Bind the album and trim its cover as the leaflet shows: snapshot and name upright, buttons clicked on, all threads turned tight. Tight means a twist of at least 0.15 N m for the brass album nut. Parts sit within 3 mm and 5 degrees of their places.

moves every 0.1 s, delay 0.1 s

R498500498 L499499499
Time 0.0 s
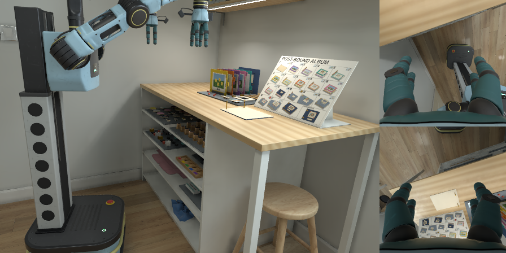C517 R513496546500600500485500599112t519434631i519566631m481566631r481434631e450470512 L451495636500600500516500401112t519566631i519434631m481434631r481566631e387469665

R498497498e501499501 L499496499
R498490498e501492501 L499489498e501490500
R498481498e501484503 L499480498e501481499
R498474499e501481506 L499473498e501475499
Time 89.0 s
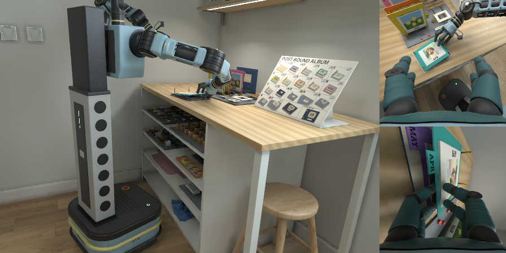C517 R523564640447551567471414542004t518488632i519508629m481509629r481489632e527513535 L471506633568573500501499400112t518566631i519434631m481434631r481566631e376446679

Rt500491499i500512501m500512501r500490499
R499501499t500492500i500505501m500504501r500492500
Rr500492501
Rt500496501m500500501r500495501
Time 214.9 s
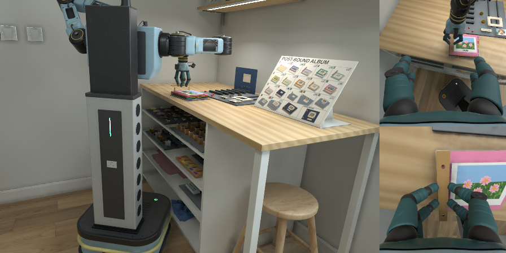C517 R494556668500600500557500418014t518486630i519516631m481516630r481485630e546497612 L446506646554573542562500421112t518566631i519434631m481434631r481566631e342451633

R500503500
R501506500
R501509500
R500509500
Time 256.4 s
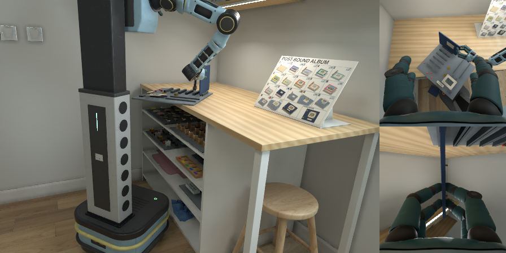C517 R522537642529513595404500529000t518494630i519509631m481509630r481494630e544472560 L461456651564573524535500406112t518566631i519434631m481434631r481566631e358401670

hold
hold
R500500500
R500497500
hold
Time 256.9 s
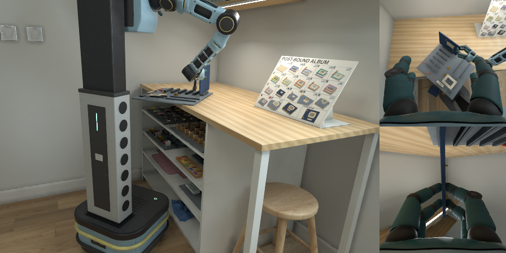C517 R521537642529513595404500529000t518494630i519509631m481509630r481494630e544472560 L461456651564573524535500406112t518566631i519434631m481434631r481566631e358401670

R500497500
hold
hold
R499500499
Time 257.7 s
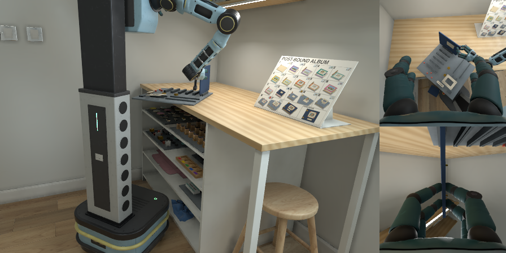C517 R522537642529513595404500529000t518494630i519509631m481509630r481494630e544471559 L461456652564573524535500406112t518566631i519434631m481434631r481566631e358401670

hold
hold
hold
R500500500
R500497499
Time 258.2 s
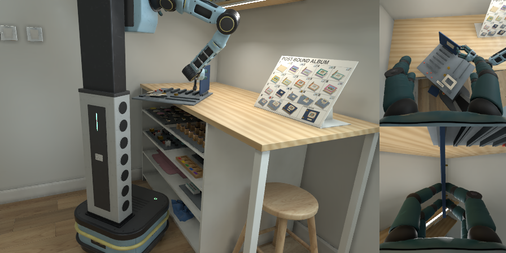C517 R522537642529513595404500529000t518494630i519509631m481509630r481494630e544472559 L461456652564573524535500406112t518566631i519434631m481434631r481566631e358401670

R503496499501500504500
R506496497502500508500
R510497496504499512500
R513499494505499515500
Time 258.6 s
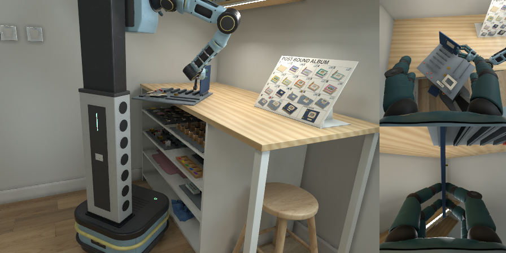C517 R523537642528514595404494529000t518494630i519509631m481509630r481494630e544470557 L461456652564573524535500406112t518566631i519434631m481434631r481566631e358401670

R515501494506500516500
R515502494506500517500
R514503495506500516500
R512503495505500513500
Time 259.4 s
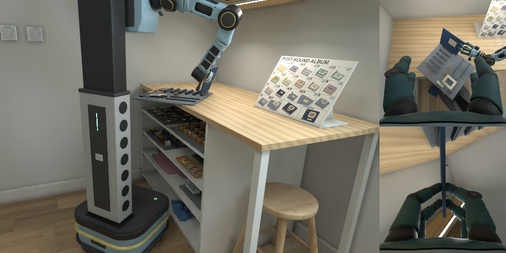C517 R531538639524512596410466527000t518494630i519509631m481509630r481494630e545468555 L461456652564573524535500406112t518566631i519434631m481434631r481566631e358401670

hold
R500501499
R501500499
R502500499
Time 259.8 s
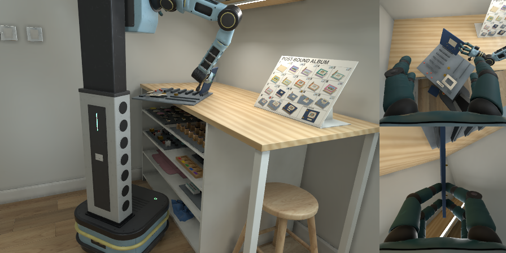C517 R531539639524512596410465527000t518494630i519509631m481509630r481494630e545468555 L461456652564573524535500406112t518566631i519434631m481434631r481566631e358401670

R501500499
R500500499500500499500
R497499500499500497500
R494498501499500494500
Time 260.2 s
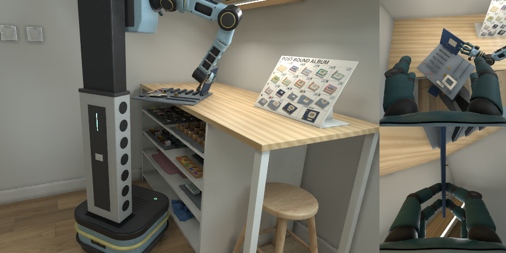C517 R532539639524512596410465526000t518494630i519509631m481509630r481494630e545468555 L461456652564573524535500406112t518566631i519434631m481434631r481566631e358401670

R491497502498500492500
R490497502498500491500
R490498502497500490500
R490498502497500490500
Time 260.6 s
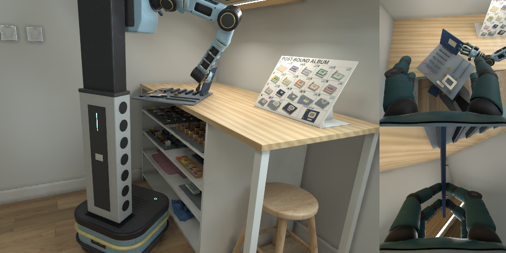C517 R529539640525512596408473527000t518494630i519509631m481509630r481494630e544468556 L461456652564573524535500406112t518566631i519434631m481434631r481566631e358401670

R490499503497500491500
R490499503497500491500i501460469m501463471r501537469
R490500503497500491500e500504508
R490500502497500491500
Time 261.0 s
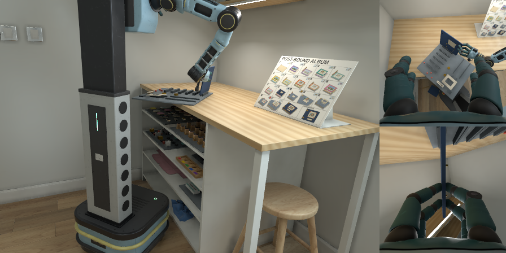C517 R526538640526513596405483528000t518494630i519509631m481509630r481494630e544470557 L461456652564573524535500406112t518566631i519434631m481434631r481566631e358401670

R491501502498500491500
R492501502498500493500
R494501501499500495500
hold
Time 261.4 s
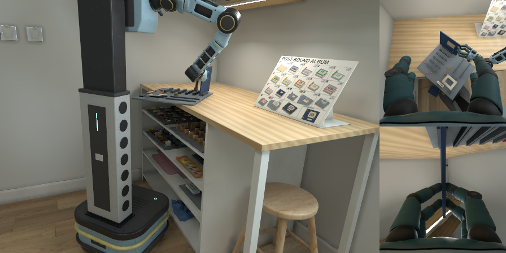C517 R524539641527514595404492528000t518494630i519509631m481509630r481494630e544471559 L461456652564573524535500406112t518566631i519434631m481434631r481566631e358401670

hold
Rt499527483i501460469m501462471r501537469
Ri501460469m501462471r501537469
Ri501460469m501462471r501537469
R499499499500500499500i501460469m501462471r501537469
R498500500500500498500i501460469m501462471r501537469
R496501500499500497500i501460469m501462471r501537469
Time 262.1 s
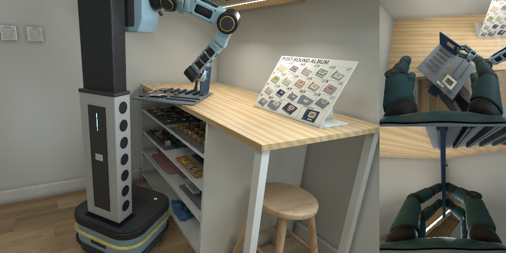C517 R523539642527514595404494528000t518494630i519509631m481509630r481494630e544471559 L461456652564573524535500406112t518566631i519434631m481434631r481566631e358401670

R495503501499500496500i501460469m501462471r501537469
R494504501499500495500i501460469m501462471r501537469
Ri501460469m501462471r501537469
R497503500i501460469m501462471r501537469
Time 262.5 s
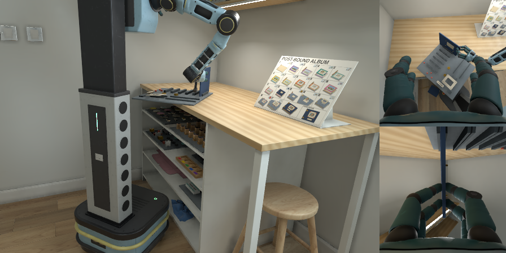C517 R522540642528514595404499528000t518494630i519509631m481509630r481494630e544473560 L461456652564573524535500406112t518566631i519434631m481434631r481566631e358401670

Ri501460469m501462471r501537469
Ri501460469m501462471r501537469
Ri501460469m501462471r501537469
Ri501460469m501462471r501537469
Ri501460469m501462471r501537469
Ri501460469m501462471r501537469
Ri501460469m501462471r501537469 Lm500499500
Ri501460469m501462471r501537469 Lt500505498i500496498m500495498r500505498
Ri501460469m501462471r501537469 Lt500514492i500486493m500485493r500514493
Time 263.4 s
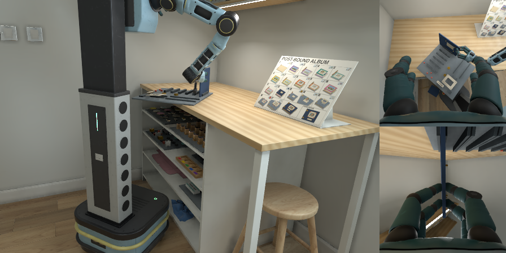C517 R522541642528514595404500528000t518494630i519509631m481509630r481494630e544473561 L461456652564573524535500406112t518566631i519434631m481434631r481566631e358401670

Ri501460469m501462471r501537469 Lt500523486i500477486m500477486r500523486
Ri501460469m501462471r501537469 Lt500522484i500477484m500477484r500523484
Ri501460469m501462471r501537469 Lt500515488i500484487m500484487
Ri501460469m501462471r501537469 Lr500509493
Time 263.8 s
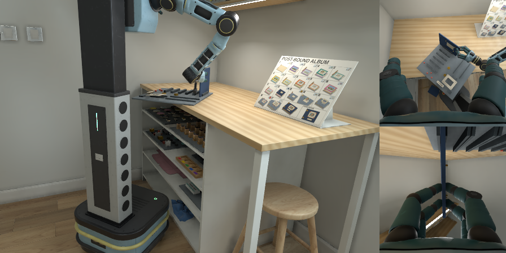C517 R522541642528514595404500528000t518494630i519509631m481509630r481494630e544473561 L461456652564573524535500406112t518588619i519414620m481414620r481586620e358401670

Ri501460469m501462471r501537469
Ri501460469m501462471r501537469 Lm500498498
Rt500521488i501468478m501470480r501530478 L499500500500499500500
Rt500507497i500488495m500489495r500511495 L499504503498496500500i500496497
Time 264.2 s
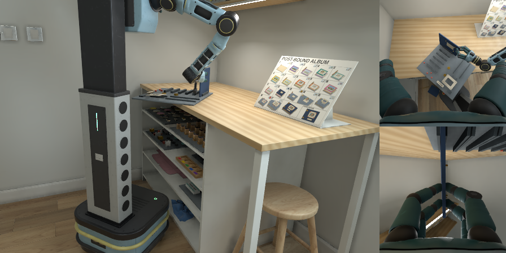C517 R522541642528514595404500528000t518494630i519509631m481509630r481494630e544473561 L461456652564573524536500407112t518595612i519409616m481408615r481595613e358401670

Rt500499500i500501500m500501500r500499500 L499510507496491500500
Rt500497500i500503500m500503500r500497500 L499517511494486500500
R499498500t500495500i500505500m500505500r500495500 L500521515493481499500
R498488499t500485500i500514500m500514500r500484500 L500524518491478499500
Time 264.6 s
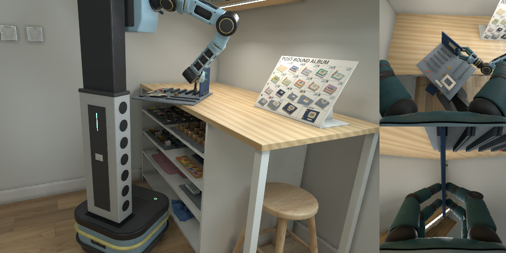C517 R522541642528514595404500528006t518490630i519513631m481513631r481491631e544473561 L461461655560575528547495412112t518595612i519405613m481408615r481595613e360401671

R498476497t501486500i500512500m500512500 L499526519491477499500
R497465495t501491500i500507500m500507500r500490500 L498528518491476500500
R497459495 L497529517491476500500e520500503
R497456495 L496530516491476500500e521501503
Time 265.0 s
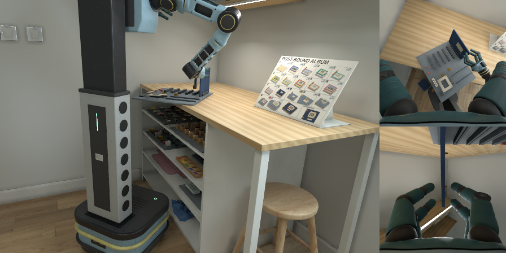C517 R521532641528514595404500528030t519477631i519523631m481523631r481477631e545468555 L461470661552578534568486428112t518595612i519405613m481408615r481595613e367401672

R497455495500499499500 L494532515490476500500e520503505
R495461496499495496500 L493534514490476499500
R493469498498490492500 L492535513491476499500
R492482500497486488500 L490537511491476500500
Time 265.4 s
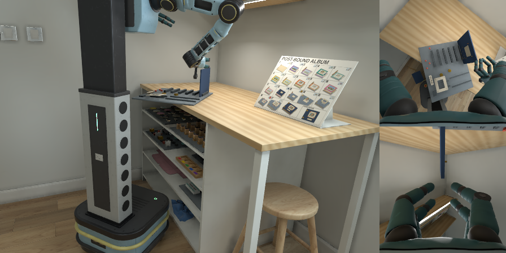C517 R520520640525515596403503524030t519477631i519523631m481523631r481477631e544459546 L460480666543582538585479451112t518595612i519405613m481408615r481595613e373402674

R492492502496483486500 L489539509491477500500
R492500503495482485500 L487541507490477500500
R492504504494481484500 L486542506490476500500e518515511
R492506503494481484500 L484542504490476500500
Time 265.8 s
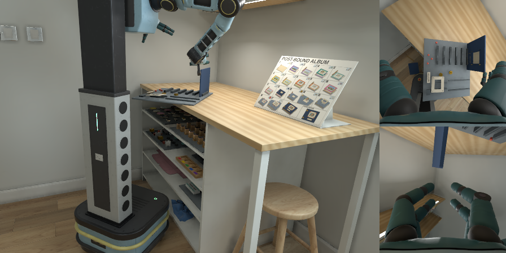C517 R518518641511517598402517508030t519477631i519523631m481523631r481477631e543455543 L457492669534586539593475474112t518595612i519405613m481408615r481595613e378406677

R492506503494480484500 L483542503491476500500
R493506502494480484500 L481542500491476500500
R493505502494480484500 L480542499491476499500
R494505501494481484500 L479542496490477499500
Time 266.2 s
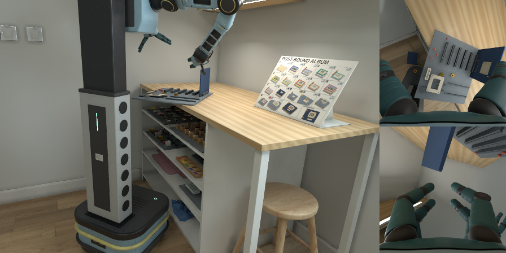C517 R516520642493523597407534485030t519477631i519523631m481523631r481477631e542453541 L452506670523590537596474502112t518595612i519405613m481408615r481595613e383412680

R496505500494481484500 L478542495490477499500e508525512
R497504499494481484500 L476542492490477500500
R498504498494481484500 L475541491490476500500
R500504496493481484500 L475540489490476500500
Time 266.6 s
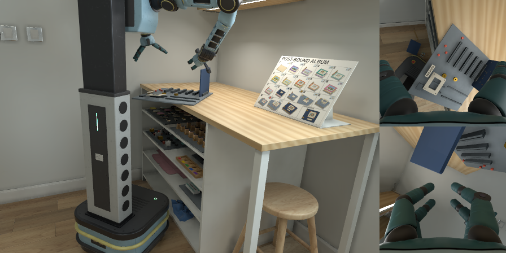C517 R514522642475533591422549461030t519477631i519523631m481523631r481477631e542450539 L444521668514594531591475533112t518595612i519405613m481408615r481595613e386422685

R501504494493481484500 L475538488490476500500
R503504493494481484500 L474537486490477500500
R505503492494481484500 L475535485490477500500e490535510
R506503490494481484500 L475533483490477500500e482544510
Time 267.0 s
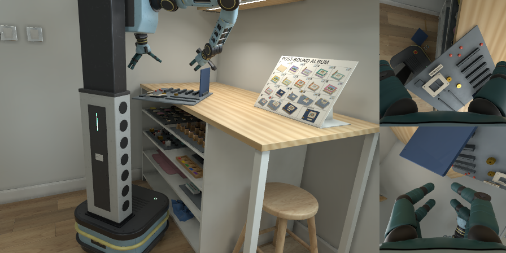C517 R514523640465543583439557445030t519477631i519523631m481523631r481477631e541448538 L437532665507597524581480556112t518595612i519405613m481408615r481595613e386430688

R506503489494481483500 L475531482490476500500e474549509
R507503488493481483500 L475530481490476500500e471549507
R509503486493481483500 L475529480490476500500e469549502
R511502485493481484500 L476530479490476499500
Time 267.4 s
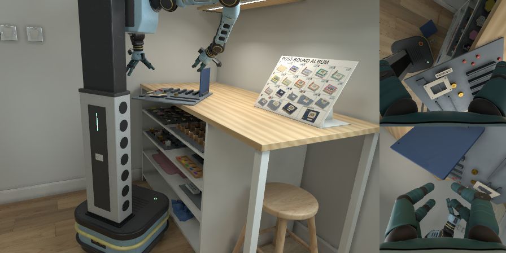C517 R517525636457557570465562429030t519477631i519523631m481523631r481477631e542444539 L428543658502599513560489579112t518595612i519405613m481408615r481595613e377448691

R512501484493480484500 L477531479491477499500
R513500483493480484500 L480536479491478499500e477541493
R515499483493481484500 L485540480492481500500e482543491
R516498483494481484500 L492543485494486500500e493541490
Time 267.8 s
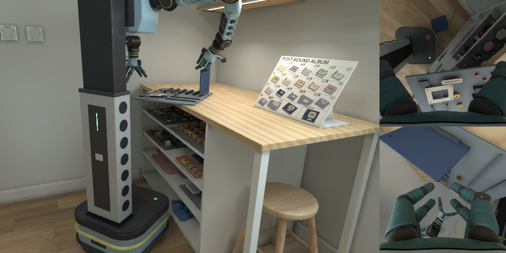C517 R520525631454567558489560421030t519477631i519523631m481523631r481477631e542441539 L423553652500600504541496591112t518595612i519405613m481408615r481595613e371458691

R516497483494481484500 L500543489e505535491
R518496483494481484500 L504539492498496499500e512526493
R519495484494481484500 L506533495e513522493
R520493484494481484500 L505522497
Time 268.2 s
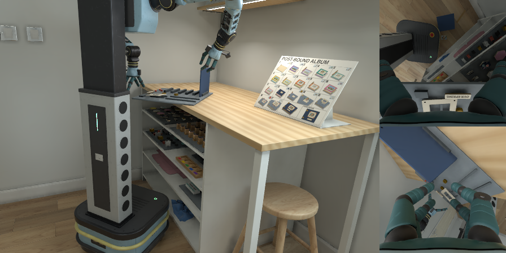C517 R527524625457580542520553418030t519477631i519523631m481523631r481477631e541438539 L423568649500600500532500595112t518595612i519405613m481408615r481595613e372471687

R521492483494481484500e498498497
R522490483493481484500e499498499 L500504499
R523490483493481484500
R525489483493481484500
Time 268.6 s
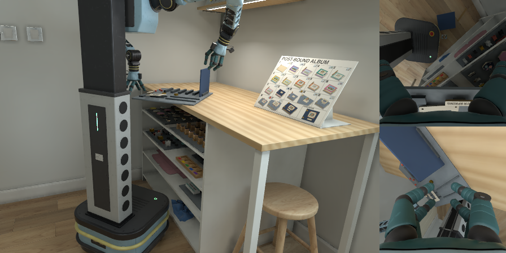C517 R534522620464589527545542421030t519477631i519523631m481523631r481477631e540436538 L424571648500600500532500595112t518595612i519405613m481408615r481595613e373473687

R526488482494480484500
R527487482494481484500
R527487482494481484500
R527487482493481484500
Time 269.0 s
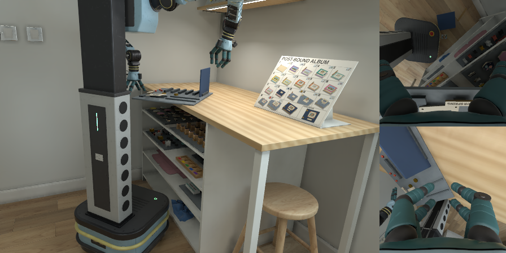C517 R542519614475595516565529430030t519477631i519523631m481523631r481477631e540435538 L424571648500600500532500595112t518595612i519405613m481408615r481595613e373473686

R527487482493481484500
R527487482494481484500
R525487483494482485500
R521489485495484487500
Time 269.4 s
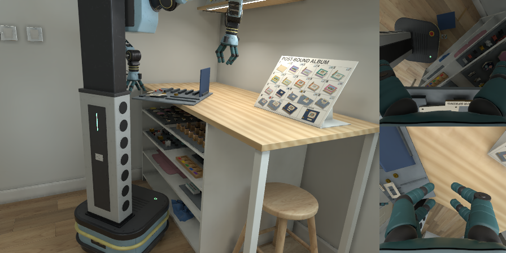C517 R552515608489599505582512444030t519477631i519523631m481523631r481477631e539432537 L424571648500600500532500595112t518595612i519405613m481408615r481595613e373473687

R516491488496488490500
R510494492
hold
R501498498499499498500
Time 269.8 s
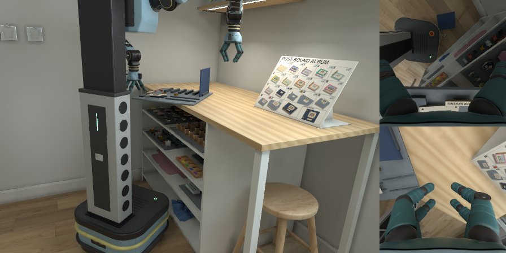C517 R557513605499600500589501455030t519477631i519523631m481523631r481477631e537429536 L424571648500600500532500595112t518595612i519405613m481408615r481595613e373473687

hold
hold
hold
L504504498
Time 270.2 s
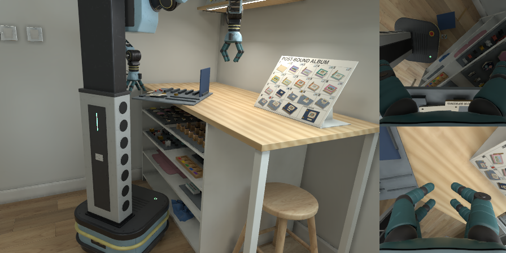C517 R558513604500600500589500455030t519477631i519523631m481523631r481477631e537429536 L424571648500600500532500595112t518595612i519405613m481408615r481595613e373473687

L509508497
L512510495
L513508495
L513505494
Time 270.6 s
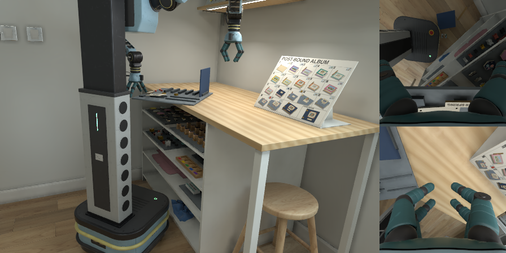C517 R558513604500600500589500455030t519477631i519523631m481523631r481477631e537429536 L427573647500600500532500595112t518595612i519405613m481408615r481595613e375475686

L512502494500499500500
R498499500 L511501493500498500500
L510500492500497500500
L511500491500497500500m500497498
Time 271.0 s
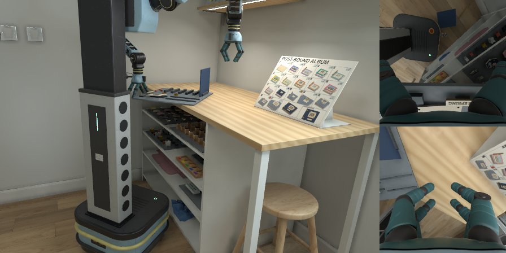C517 R557512605500600500589500455030t519477631i519523631m481523631r481477631e537429536 L431574645500600500531500595112t518595612i519405613m481408615r481595613e380477684

L512500491501496500500m500497497
L514500490501495500500m500497497r500499500
L516499489500495500500
L517499488500495500500
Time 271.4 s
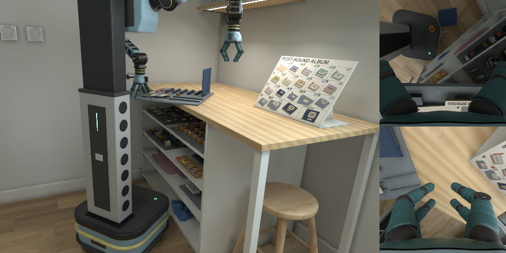C517 R558513605500600500589500455030t519477631i519523631m481523631r481477631e537429536 L435574643500600500526500596112t518595612i519405613m481405613r481594613e383480683

L518499488500494500500e518506494
L519499487500494499500r500502497
L520499487500494500500r500503496
L520499488499494500500m500500499r500505495
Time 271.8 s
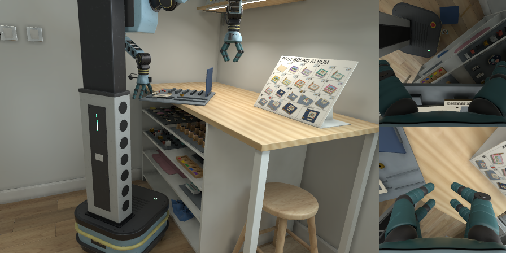C517 R557512605500600500589500455030t519477631i519523631m481523631r481477631e537429536 L440574639500600501521499598112t518595612i519405613m481405612r481590616e387481681

L520499488499494500500r500507493
L520499489500493499500r500509492
L520499489500493499500m500499498r500509491
L520499490500493499500r500509491
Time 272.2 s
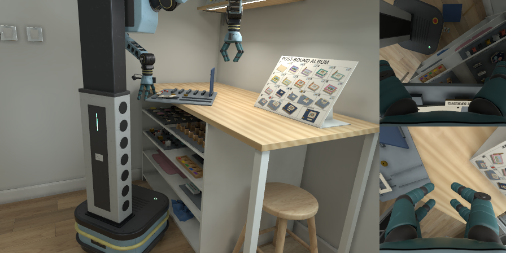C517 R557512605500600500589500455030t519477631i519523631m481523631r481477631e537429536 L446574635500600500515500599112t518595612i519405613m481408615r481591615e393484678

L521499491500493500500m500496496r500509491
L520499491500494500500
L518499492500494500500m500494494
Lm500494494
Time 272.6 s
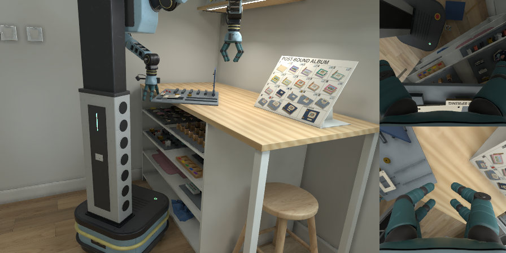C517 R558513605500600500589500455030t519477631i519523631m481523631r481477631e537429536 L453574632499600500509500600112t518595612i519405613m481408615r481599608e398486675

L506499497m500494493r500500499
Lm500493493
Lm500492492r500498502
Lr500498501
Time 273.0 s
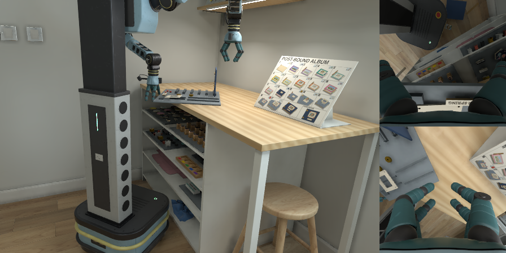C517 R557512605500600500589500455030t519477631i519523631m481523631r481477631e537429536 L454574632499600500507500600112t518595612i519405613m481407614r481598609e399487674

Lm500493493r500497502
hold
Lm500498497r500502497
L506499497500498499500m500500499r500504496
